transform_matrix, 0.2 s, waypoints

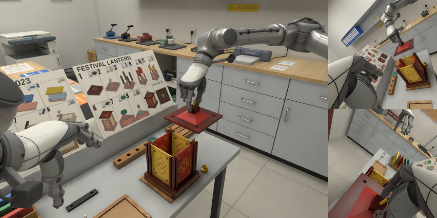R 589 -96 249, 0 0 -100, 0 100 0, 13, tips 15 30 134, 16 69 135, 7 49 67, -11 46 61. L 522 352 303, 17 -29 -94, -48 81 -34, 104, tips 9 10 133, 25 -112 135, 6 -113 135, -11 -113 131. Base. Camera 187 463 584, 63 -64 -45, -72 -69 -2
right matrix: -1.000 -0.004 -0.001 0.589 -0.004 1.000 -0.003 -0.096 0.001 -0.003 -1.000 0.249; gripper: 0.013; thumb: 0.015 0.030 0.134; index: 0.016 0.069 0.135; middle: 0.007 0.049 0.067; ring: -0.011 0.046 0.061
left matrix: -0.862 -0.476 0.171 0.522 -0.506 0.812 -0.292 0.352 0.000 -0.338 -0.941 0.303; gripper: 0.104; thumb: 0.009 0.010 0.133; index: 0.025 -0.112 0.135; middle: 0.006 -0.113 0.135; ring: -0.011 -0.113 0.131
base: 0.000 0.000 0.000

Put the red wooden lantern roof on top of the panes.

right matrix: -1.000 -0.004 0.000 0.588 -0.004 1.000 0.004 -0.051 0.000 0.004 -1.000 0.276; gripper: 0.000; thumb: 0.018 0.061 0.122; index: 0.022 0.039 0.122; middle: 0.007 0.049 0.068
left matrix: -0.863 -0.476 0.171 0.522 -0.506 0.812 -0.292 0.352 0.000 -0.339 -0.941 0.304
